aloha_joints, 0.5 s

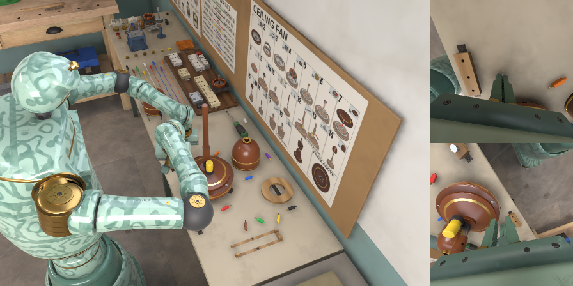R joints 88 22 -87 113 101 -91 49, 413 16 151, 11 29 -95, -93 36 0, 18. L joints 73 35 -85 93 99 -98 -22, 491 167 21, 0 -1 -100, 94 -34 0, 2. Torso joints 313. Base. Camera 212 -854 1103, 27 67 -70, 93 -38 -1
[1.276, 0.606, -1.477, 1.617, 1.732, -1.713, -0.380, 0.02, 1.530, 0.385, -1.522, 1.979, 1.763, -1.586, 0.860, 0.16, 0.313, 0.000, 0.000, 0.000]

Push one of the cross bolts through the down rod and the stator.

[1.327, 0.624, -1.474, 1.659, 1.797, -1.763, -0.341, 0.00, 1.545, 0.501, -1.565, 2.029, 1.814, -1.625, 0.865, 0.45, 0.313, 0.000, 0.000, 0.000]
